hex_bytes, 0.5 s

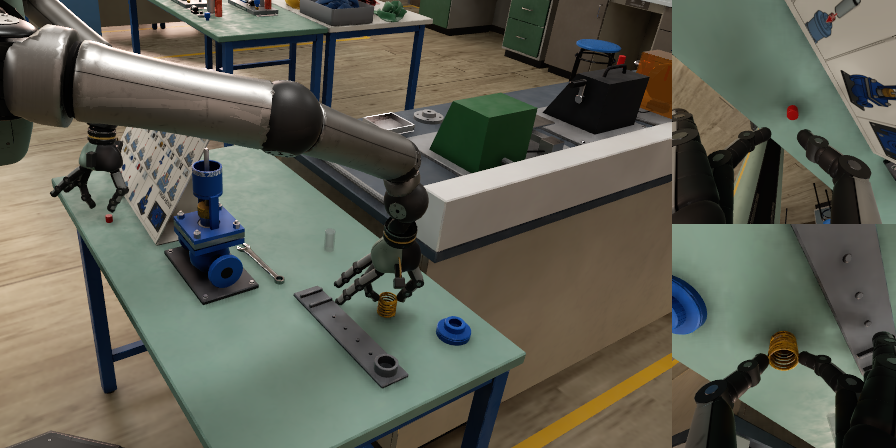R 156 731 995, -1 99 16, -100 0 -7, 32, tips 0 -26 145, 23 97 134, 0 24 146, -23 97 134. L -489 726 1276, -7 99 -15, 98 4 -19, 29, tips 0 24 145, 23 -100 131, 0 -22 146, -23 -103 129. Base. Camera 778, 4 50 86, 100 -7 0

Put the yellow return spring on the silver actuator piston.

7DB7FE714800800800DC980080080080077F850800800800800792843800800800800800800C3F800800800800800800800800800800800800800800800
